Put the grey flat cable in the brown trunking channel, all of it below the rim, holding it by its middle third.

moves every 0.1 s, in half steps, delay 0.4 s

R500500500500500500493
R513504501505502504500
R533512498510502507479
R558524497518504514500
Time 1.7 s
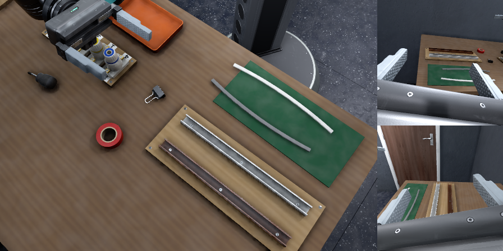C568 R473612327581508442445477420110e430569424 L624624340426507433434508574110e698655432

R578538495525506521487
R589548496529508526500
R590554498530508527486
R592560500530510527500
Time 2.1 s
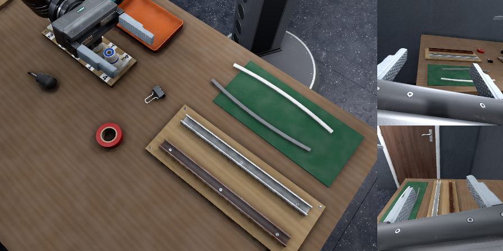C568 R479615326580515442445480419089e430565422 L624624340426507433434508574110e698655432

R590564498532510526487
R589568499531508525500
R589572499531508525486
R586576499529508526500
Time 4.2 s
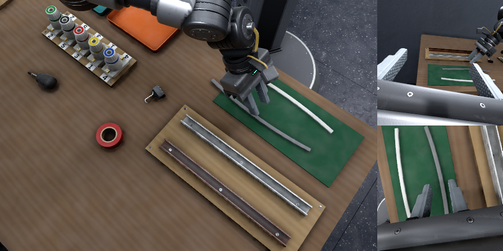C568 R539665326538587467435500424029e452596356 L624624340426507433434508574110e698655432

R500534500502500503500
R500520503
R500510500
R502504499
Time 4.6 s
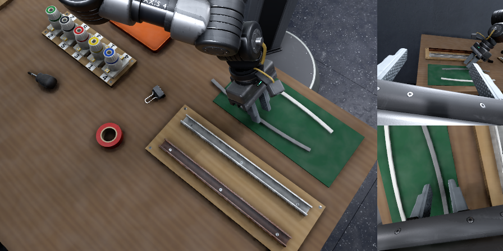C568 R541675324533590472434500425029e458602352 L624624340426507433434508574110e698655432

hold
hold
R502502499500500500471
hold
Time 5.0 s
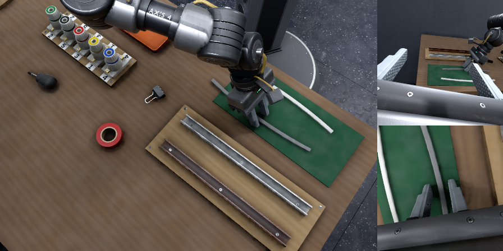C568 R541679324532591472434500425030e458604352 L624624340426507433434508575110e698655432

hold
hold
hold
hold
hold
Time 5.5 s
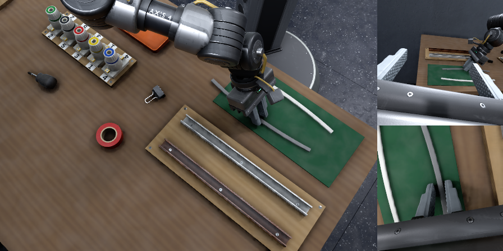C568 R541679324532591472434500425005e458604352 L624624340426507433434508574110e698655432

hold
R499486498
R499468498
R497446492
R492436486
R480438460
R467450435
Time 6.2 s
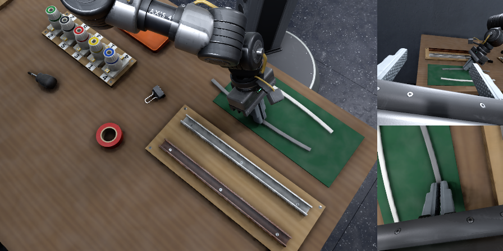C568 R541677324532590472434500425004e458602352 L624624340426507433434508574110e698655432

R456472416501498502500
R453488408
R453498408500498500500
R451498407499498498500
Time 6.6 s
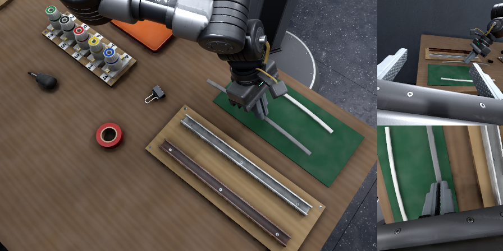C568 R538665319532590472434500425004e456596351 L624624340426507433434508574110e698655432

R451498407
R454500410498498501500
R459506421
R467510435
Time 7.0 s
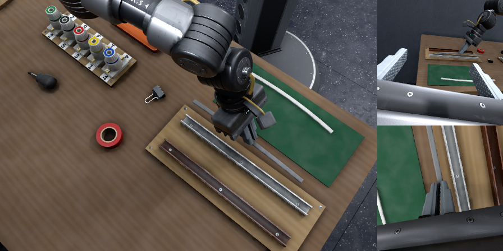C568 R529663300532591473436500424004e456594351 L624624340426507433434508574110e698655432

R478516457
R488516477
R494512492
hold
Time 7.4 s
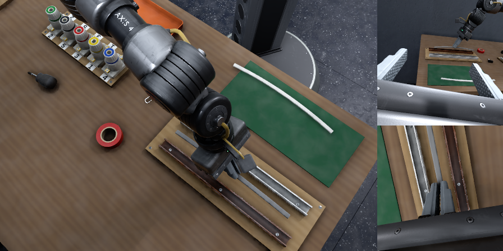C568 R521663285533591473437500423004e458594349 L624624340426507433434508574110e698655432

R500500500
hold
R500500500
hold
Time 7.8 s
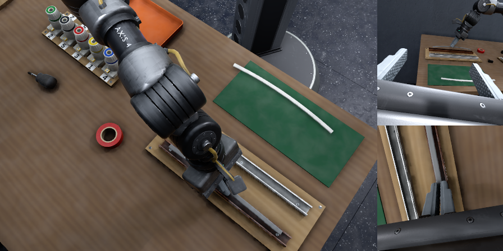C568 R518666279532591473436500423004e461595347 L624624340426507433434508574110e698655432

R500506500e500492497
R500514500e500498500
R499520498
R499524498
R500520500
R498516501
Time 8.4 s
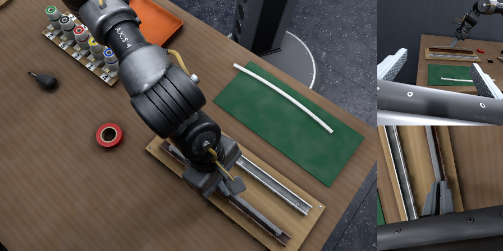C568 R518667279532591473436500423004e461594347 L624624340426507433434508574110e698655432

R500508500
hold
hold
hold
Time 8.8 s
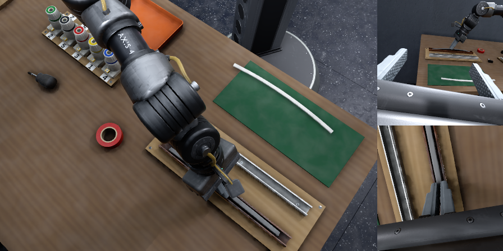C568 R518671278532591473436500423004e461596346 L624624340426507433434508574110e698655432

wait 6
R500500500500500500510
hold
hold
hold
hold
hold
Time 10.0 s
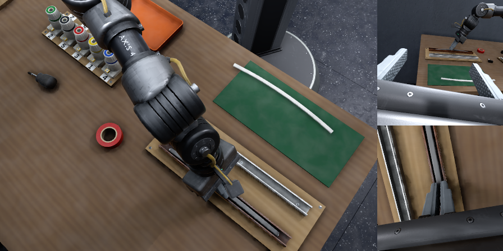C568 R517672278532591473436500423004e462596346 L624624340426507433434508574110e698655432

R497478502
R495454506499500498515
R485424513496500495500
R477412522495500494500
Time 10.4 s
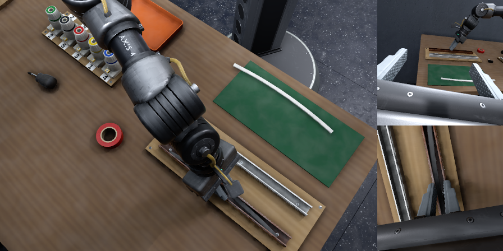C568 R517672278532591473436500423014e462596346 L624624340426507433434508574110e698655432

R472420523495500494500
R477444519
R487472509
hold
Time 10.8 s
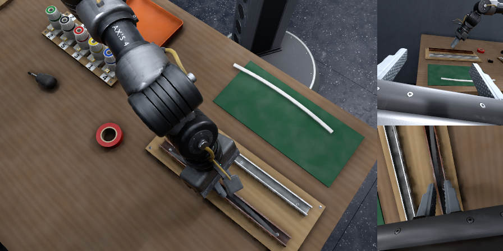C568 R516662280534590471436500423029e456591350 L624624340426507433434508575110e698655432

R500500500
hold
hold
hold
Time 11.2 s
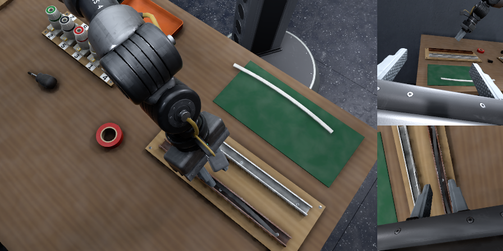C568 R511652283536588470436500423029e452588354 L624624340426507433434508574110e698655432

hold
hold
hold
hold
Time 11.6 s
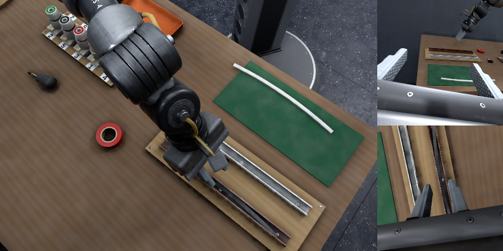C568 R511652283536588470436500423029e452588354 L624624340426507433434508574110e698655432

hold
hold
hold
hold
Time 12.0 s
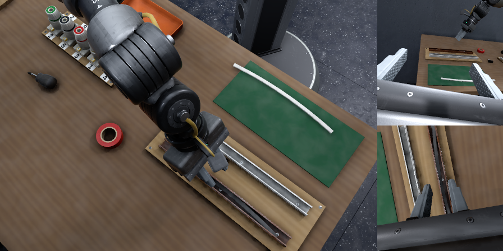C568 R511652283536588470436500423029e452588354 L624624340426507433434508574110e698655432

hold
hold
hold
hold
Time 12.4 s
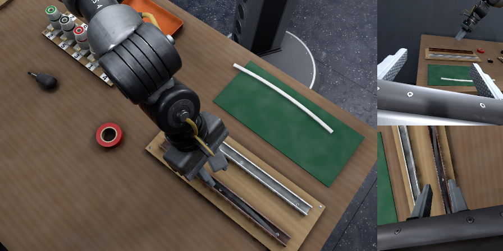C568 R511652283536588470436500423029e452588354 L624624340426507433434508574110e698655432

done
